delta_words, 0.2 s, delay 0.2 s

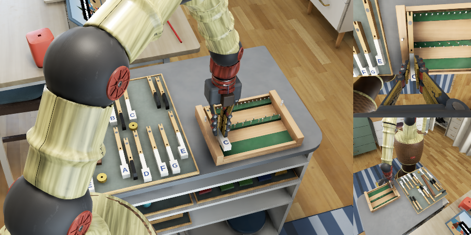R 132 954 801, 1 100 -10, 96 1 27, 12. Base. Camera 1754, 0 75 66, 100 -1 0

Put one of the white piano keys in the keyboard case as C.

R down 9 tipaway 0 open 10
